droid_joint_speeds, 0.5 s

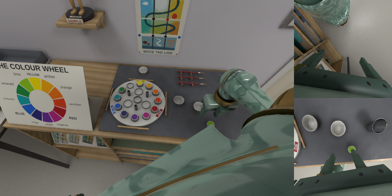R joints -32 35 27 138 92 -131 -93, 210 -401 919, 5 -1 -100, -49 -87 -2, 50. L joints -24 14 -5 108 36 -86 43, 223 275 706, 10 -2 -99, -16 99 -4, 110. Torso joints 401. Base. Head -30 55. Camera 107 -36 1427, 50 -29 -82, -50 -87 0

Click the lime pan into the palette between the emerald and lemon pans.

[-0.07, -0.28, 0.11, -0.18, -0.24, 0.13, -0.46, 0.54, 0.00, 0.00, 0.00, 0.00, 0.00, 0.00, 0.00, 0.00, 0.001, 0.000, 0.000, 0.000, 0.00, 0.00]
